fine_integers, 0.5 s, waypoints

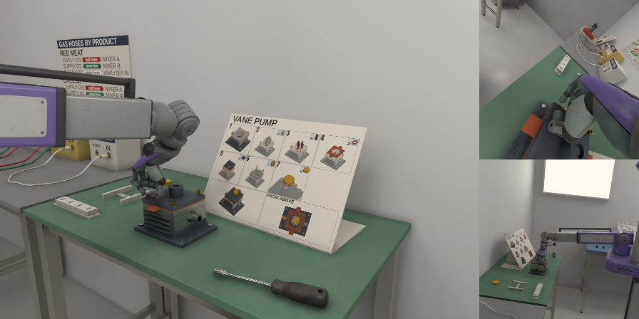R 642 150 912, 1 -1 -100, -19 98 -1, 3, tips 17 32 104, 18 64 105, 7 36 86, -8 31 78, -18 32 71. Base. Camera 194 -651 1235, 67 70 -25, 72 -69 -1
64169,14996,91187,-3058,31126,-181,332,1720,3169,10392,1803,6397,10474,665,3605,8623,-838,3109,7809,-1844,3192,7056,0,0,0

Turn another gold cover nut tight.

64003,15308,91258,-18487,24832,-420,335,1722,3162,10393,1744,6462,10498,632,3618,8682,-849,3035,7688,-1817,3201,7092,-8,12,0
